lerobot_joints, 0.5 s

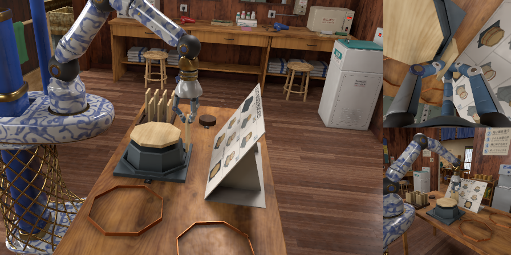R joints 21 31 -6 87 5 60 -19, 528 -220 183, 4 0 -100, 98 -17 4, 3, tips 0 -13 146, 6 6 144, -4 6 145. Torso joints 506. Base. Camera 451 -1262 684, 8 89 -45, 100 -6 5
{"j1.pos": 21.3, "j2.pos": 31.2, "j3.pos": -6.1, "j4.pos": 87.3, "j5.pos": 4.7, "j6.pos": 59.5, "j7.pos": -19.0, "grip.pos": 2, "thumb_x.pos": 0.0, "thumb_y.pos": -12.7, "thumb_z.pos": 146.2, "index_x.pos": 5.9, "index_y.pos": 6.2, "index_z.pos": 143.6, "middle_x.pos": -4.5, "middle_y.pos": 6.1, "middle_z.pos": 144.7, "t1.pos": 506.4, "forward.pos": 0.0, "left.pos": 0.0, "turn_left.pos": 0.0}

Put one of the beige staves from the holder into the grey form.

{"j1.pos": 21.3, "j2.pos": 32.6, "j3.pos": -5.9, "j4.pos": 90.2, "j5.pos": 4.9, "j6.pos": 54.9, "j7.pos": -19.2, "grip.pos": 15, "thumb_x.pos": 0.0, "thumb_y.pos": 12.2, "thumb_z.pos": 131.1, "index_x.pos": -16.9, "index_y.pos": -9.8, "index_z.pos": 123.7, "middle_x.pos": 20.3, "middle_y.pos": -12.1, "middle_z.pos": 121.7, "t1.pos": 506.5, "forward.pos": 0.0, "left.pos": 0.0, "turn_left.pos": 0.0}
